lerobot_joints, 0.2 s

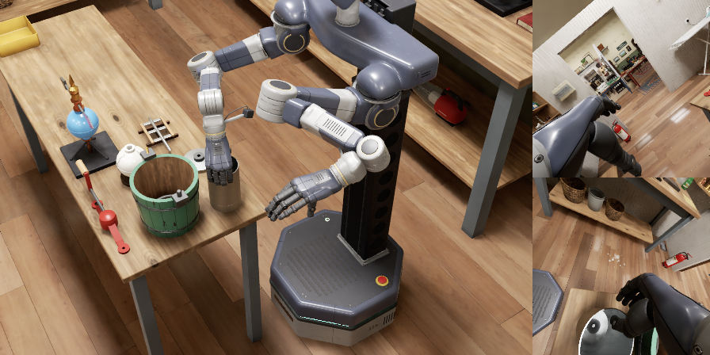R joints 24 68 -74 94 71 -83 -2, 439 -7 170, -13 -19 -97, 38 90 -23, 27, tips 15 26 124, 21 68 125, 4 67 125, -12 68 122, -28 69 109. L joints -6 110 81 107 -48 -112 -97, 470 399 401, 46 -8 -88, -87 15 -47, 96, tips 15 12 123, 21 -106 124, 4 -106 125, -13 -107 122, -28 -104 102. Torso joints 564. Base. Camera 1058 1324 1606, -35 -62 -71, -86 51 -2
{"right_j1.pos": 24.0, "right_j2.pos": 67.8, "right_j3.pos": -73.9, "right_j4.pos": 94.2, "right_j5.pos": 71.4, "right_j6.pos": -82.7, "right_j7.pos": -1.8, "right_grip.pos": 28, "right_thumb_x.pos": 15.3, "right_thumb_y.pos": 25.8, "right_thumb_z.pos": 124.2, "right_index_x.pos": 21.0, "right_index_y.pos": 67.8, "right_index_z.pos": 125.2, "right_middle_x.pos": 4.1, "right_middle_y.pos": 67.5, "right_middle_z.pos": 125.2, "right_ring_x.pos": -12.4, "right_ring_y.pos": 67.9, "right_ring_z.pos": 121.7, "right_little_x.pos": -27.6, "right_little_y.pos": 69.2, "right_little_z.pos": 108.8, "left_j1.pos": -6.5, "left_j2.pos": 110.4, "left_j3.pos": 80.7, "left_j4.pos": 106.8, "left_j5.pos": -48.1, "left_j6.pos": -111.5, "left_j7.pos": -97.4, "left_grip.pos": 100, "left_thumb_x.pos": 15.1, "left_thumb_y.pos": 12.1, "left_thumb_z.pos": 123.1, "left_index_x.pos": 21.1, "left_index_y.pos": -105.7, "left_index_z.pos": 124.2, "left_middle_x.pos": 4.0, "left_middle_y.pos": -106.2, "left_middle_z.pos": 125.3, "left_ring_x.pos": -12.5, "left_ring_y.pos": -106.9, "left_ring_z.pos": 121.6, "left_little_x.pos": -28.1, "left_little_y.pos": -104.4, "left_little_z.pos": 102.2, "t1.pos": 563.9, "forward.pos": 0.0, "left.pos": 0.0, "turn_left.pos": 0.0}

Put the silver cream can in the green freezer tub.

{"right_j1.pos": 24.7, "right_j2.pos": 65.6, "right_j3.pos": -75.5, "right_j4.pos": 94.1, "right_j5.pos": 69.4, "right_j6.pos": -81.1, "right_j7.pos": -2.6, "right_grip.pos": 21, "right_thumb_x.pos": 15.3, "right_thumb_y.pos": 28.7, "right_thumb_z.pos": 124.2, "right_index_x.pos": 21.0, "right_index_y.pos": 63.8, "right_index_z.pos": 125.3, "right_middle_x.pos": 4.1, "right_middle_y.pos": 62.5, "right_middle_z.pos": 125.2, "right_ring_x.pos": -12.4, "right_ring_y.pos": 62.9, "right_ring_z.pos": 121.7, "right_little_x.pos": -27.6, "right_little_y.pos": 64.2, "right_little_z.pos": 108.8, "left_j1.pos": -6.5, "left_j2.pos": 110.4, "left_j3.pos": 80.6, "left_j4.pos": 106.8, "left_j5.pos": -48.1, "left_j6.pos": -111.5, "left_j7.pos": -97.3, "left_grip.pos": 100, "left_thumb_x.pos": 15.1, "left_thumb_y.pos": 12.1, "left_thumb_z.pos": 123.1, "left_index_x.pos": 21.1, "left_index_y.pos": -105.7, "left_index_z.pos": 124.2, "left_middle_x.pos": 4.0, "left_middle_y.pos": -106.2, "left_middle_z.pos": 125.3, "left_ring_x.pos": -12.5, "left_ring_y.pos": -106.9, "left_ring_z.pos": 121.6, "left_little_x.pos": -28.1, "left_little_y.pos": -104.4, "left_little_z.pos": 102.2, "t1.pos": 563.8, "forward.pos": -0.1, "left.pos": 0.0, "turn_left.pos": 0.0}
